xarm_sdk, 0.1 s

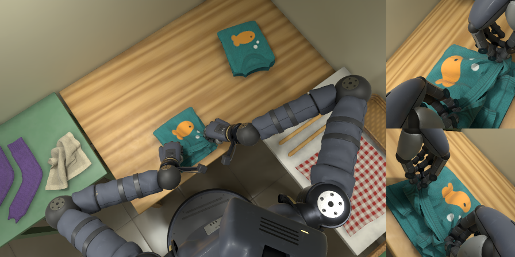R 384 -94 846, -9 2 -100, 80 59 -6, 0, tips 15 52 119, 18 62 126, 3 57 124, -13 54 122, -28 56 109. L 378 49 845, -7 -5 -100, -96 27 5, 0, tips 18 -49 120, 28 -58 126, 5 -55 125, -12 -51 122, -28 -53 109. Base. Camera 171 78 1990, 24 -10 -96, -38 -93 0
right.set_servo_cartesian([384.3, -93.9, 846.4, -176.5, -4.0, 126.1])
right.set_gripper_position(0)
right.move_thumb(15.4, 51.7, 118.9)
right.move_index(17.7, 61.9, 125.5)
right.move_middle(3.2, 56.9, 124.0)
right.move_ring(-12.7, 54.2, 122.0)
right.move_little(-27.8, 56.1, 109.3)
left.set_servo_cartesian([377.6, 48.7, 845.0, 176.8, -4.1, -105.5])
left.set_gripper_position(0)
left.move_thumb(18.2, -49.4, 119.8)
left.move_index(27.5, -57.6, 125.7)
left.move_middle(5.0, -55.3, 124.9)
left.move_ring(-12.3, -50.6, 121.8)
left.move_little(-28.0, -52.7, 108.7)
base.move(0.0, 0.0, 0.0)

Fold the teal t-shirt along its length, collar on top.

right.set_servo_cartesian([399.9, -85.2, 847.2, -176.5, -4.0, 127.6])
right.move_thumb(19.7, 71.2, 107.5)
right.move_index(19.9, 40.5, 117.2)
right.move_middle(4.3, 49.2, 120.2)
right.move_ring(-12.7, 54.6, 122.0)
right.move_little(-27.7, 56.5, 109.3)
left.set_servo_cartesian([390.1, 57.7, 844.9, 176.8, -4.1, -104.0])
left.move_thumb(19.9, -71.8, 106.6)
left.move_index(19.8, -37.8, 116.5)
left.move_middle(4.6, -46.9, 120.4)
left.move_ring(-12.3, -51.0, 121.8)
left.move_little(-27.9, -53.2, 108.7)
base.move(-10.7, 0.1, -1.4)
